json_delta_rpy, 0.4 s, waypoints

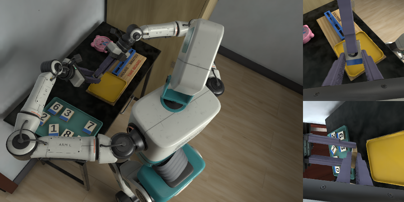R 445 86 145, -1 71 -71, 0 -71 -71, 11. L 445 110 134, 0 -71 -71, -100 0 0, 41. Base. Camera -150 453 1072, 31 -45 -84, -61 -77 19

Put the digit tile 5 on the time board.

{"right": {"position": {"x": 0.0, "y": -0.2, "z": -0.6}, "rotation": {"roll": -0.2, "pitch": -0.1, "yaw": 0.1}, "grip": 0.00}, "left": {"position": {"x": 0.0, "y": 0.3, "z": 0.8}, "rotation": {"roll": -0.1, "pitch": 0.0, "yaw": 0.0}, "grip": 0.44}, "base": {"forward": -0.1, "left": 0.0, "turn_left": 0.0}}
